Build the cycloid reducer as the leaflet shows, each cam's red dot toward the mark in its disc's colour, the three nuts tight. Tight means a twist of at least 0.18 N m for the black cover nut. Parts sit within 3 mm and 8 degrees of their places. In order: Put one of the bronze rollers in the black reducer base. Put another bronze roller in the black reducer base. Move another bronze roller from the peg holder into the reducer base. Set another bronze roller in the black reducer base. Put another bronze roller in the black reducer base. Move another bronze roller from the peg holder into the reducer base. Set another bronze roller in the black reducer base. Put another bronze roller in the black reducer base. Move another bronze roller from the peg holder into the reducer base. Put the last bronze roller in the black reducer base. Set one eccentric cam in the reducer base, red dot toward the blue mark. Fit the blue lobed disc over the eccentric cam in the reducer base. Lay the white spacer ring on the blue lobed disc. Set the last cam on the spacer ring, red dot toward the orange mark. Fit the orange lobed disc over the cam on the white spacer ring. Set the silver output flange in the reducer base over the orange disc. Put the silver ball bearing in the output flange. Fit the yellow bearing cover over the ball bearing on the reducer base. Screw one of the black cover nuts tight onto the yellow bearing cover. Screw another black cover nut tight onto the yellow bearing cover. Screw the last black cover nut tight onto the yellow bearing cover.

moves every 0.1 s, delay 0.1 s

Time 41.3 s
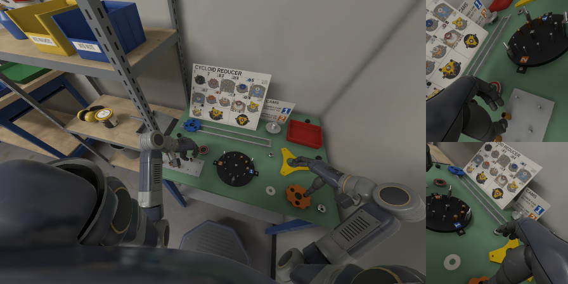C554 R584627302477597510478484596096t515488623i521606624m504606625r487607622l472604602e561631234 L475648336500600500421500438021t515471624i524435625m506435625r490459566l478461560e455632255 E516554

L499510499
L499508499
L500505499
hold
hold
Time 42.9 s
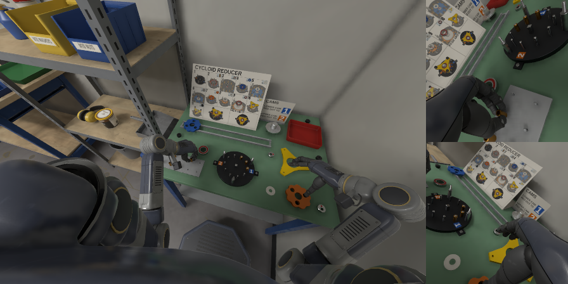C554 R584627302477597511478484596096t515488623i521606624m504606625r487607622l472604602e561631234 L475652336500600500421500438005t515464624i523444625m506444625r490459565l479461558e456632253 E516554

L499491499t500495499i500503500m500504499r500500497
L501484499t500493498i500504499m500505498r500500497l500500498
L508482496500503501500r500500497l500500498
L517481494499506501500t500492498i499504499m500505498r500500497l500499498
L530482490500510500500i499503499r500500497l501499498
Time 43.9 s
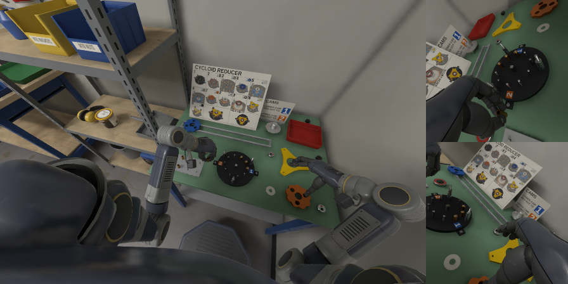C554 R584627302477597511478484596096t515488623i521606624m504606625r487607622l472604602e561631234 L499638329499600500408499462003t515463624i524445625m507445625r490459558l479459552e453632263 E516554

L549497483500516500500t500493498
L549499484500516500500t501490497i499504499m500505498
L549503484500516499500t501488496i499505498m500506497r500499499
L546506484500516499500i499506498l500499499
L536510487500512499500
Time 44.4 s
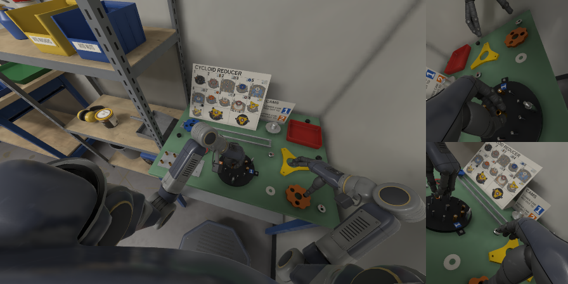C554 R584627302477597510478484596096t515488623i521606624m504606625r487607622l472604602e561631234 L529638319499600500400499495003t515463624i523445625m506445625r490457557l479459552e458629279 E516554

L523513492500508499500
L511509495i499505498
hold
L499500500t500492498i499504499m500505498
L498500500500500499500t500494498i499503499m500504498
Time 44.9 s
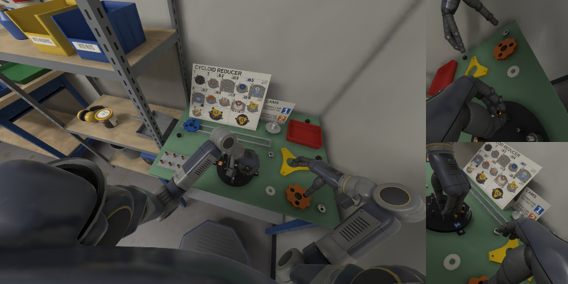C554 R584627302477597511478484596096t515488623i521606624m504606625r487607622l472604602e561631234 L538642316499600500400499505002t515463624i523445625m506445625r490457556l478458551e459628280 E516554

hold
hold
Lt500494498i500502499m500504499
Lt500493498i500503499l500501501
hold
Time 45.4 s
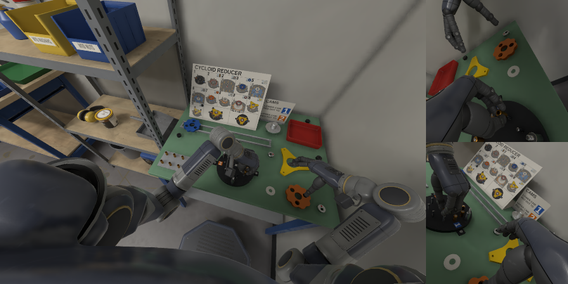C554 R584627302477597511478484596096t515488623i521606624m504606625r487607622l472604602e561631234 L538643316500600500400500505004t515463624i524445625m506445626r490457556l478458551e459628280 E516554

hold
hold
L499501501t500494498i499502499r500500501
L499503502t500495499
L499505501
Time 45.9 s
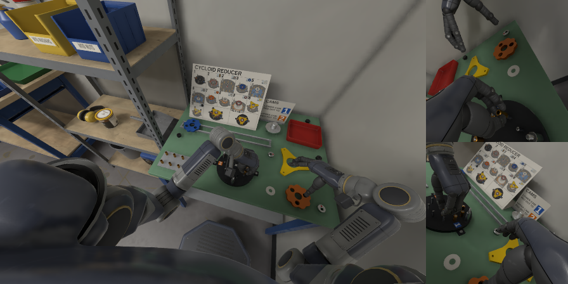C554 R584627302477597511478484596096t515488623i521606624m504606625r487607622l472604602e561631234 L538643316500600500400500505004t515463624i524445625m506445626r490457557l478459552e459628280 E516554

L499507499r500501501l501500501
L499509499i500501500m500503498
L499510499t500495498
L499511499r500500501
L499511499t500496499l500501501
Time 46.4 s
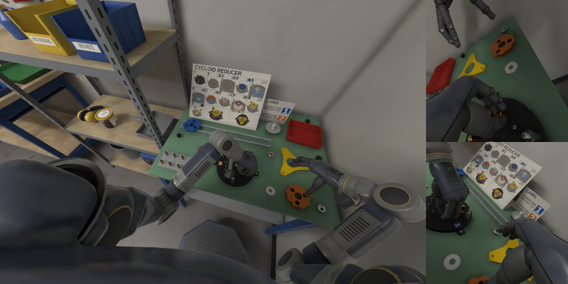C554 R584627302477597511478484596096t515488623i521606624m504606625r487607622l472604602e561631234 L538649316500600500400500505004t515464624i524444625m507445625r490458558l479459553e458629277 E516554

L499507499t500495498i499502499
Lt500492498i499503499m499505498
Lr499499498l500499499
Lt500490497i499504499m499506498l500499498
Lt500492498m500504499r500500499
Lt500498499i500501499m500501499r501501501l500501501
Lt500501500i500499500m500499500
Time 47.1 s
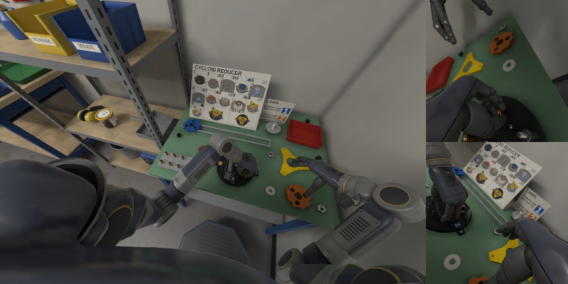C554 R584627302477597511478484596096t515488623i521606624m504606625r487607622l472604602e561631234 L538650316500600500400500505003t515463624i523445625m506446626r490458557l478459552e458630276 E516554

Lt500502500i500497500m500498500r500500501
Lt500503500i500496500m500496500
Lt500504500i500496500m500495500
Lt500504500i500495500m500493500r500501503l501501502
Lr500501505l501502503
hold
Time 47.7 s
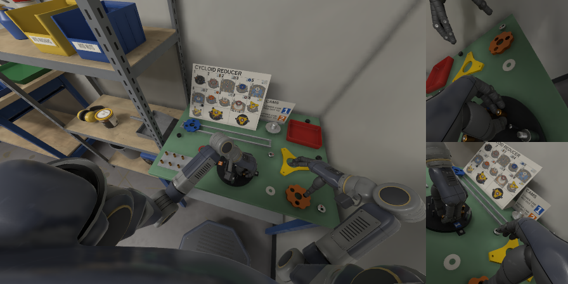C554 R584627302477597511478484596096t515488623i521606624m504606625r487607622l472604602e561631234 L538651316500600500400500505016t515469624i523438625m506438625r490459560l478461555e458630276 E516554

Lr500501504l500500502
L499498499r500500502l501500502
L499493500r500500502
L498486500500499500500t500502500i500498500m500499500l500500502
L492482500500496500500
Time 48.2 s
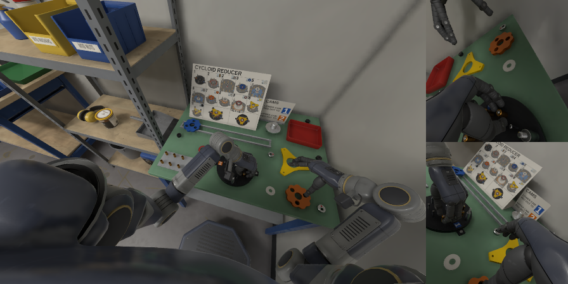C554 R584627302477597511478484596096t515488623i521606624m504606625r487607622l472604602e561631234 L538649316500600500400500505018t515469624i523437625m506436626r490459565l479462558e458629277 E516554

L483480501500492500500
L468481504500484500500l500499501
L455484506500477500500
L449488506500474500500
L447492507500472501500
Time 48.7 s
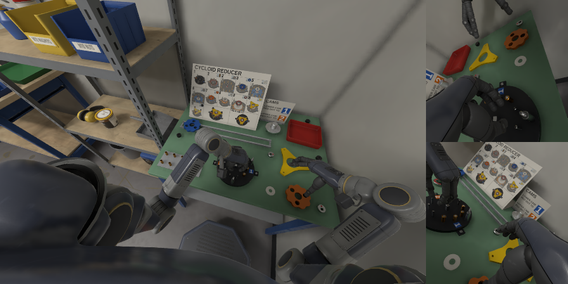C554 R584627302477597510478484596096t515488623i521606624m504606625r487607622l472604602e561631234 L522639319501600500403501477021t515471624i523435625m506435626r490459566l478461560e454631266 E516554

L446495507500472501500
L446498507500472501500
L447500508500472501500
L446501508500472500500
L446503508500472500500
